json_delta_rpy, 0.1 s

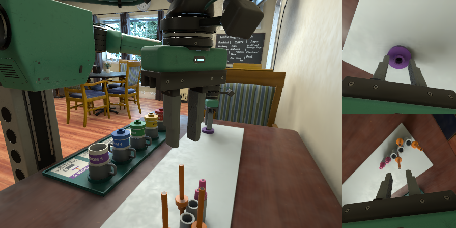R 712 -288 217, 0 1 -100, -53 -85 -1, 29. L 645 278 39, 0 0 -100, 38 -93 0, 41. Base. Camera 791 -539 326, -36 89 -28, 93 38 2

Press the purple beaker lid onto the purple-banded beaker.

{"left": {"position": {"x": -0.2, "y": -0.1, "z": -2.9}}}
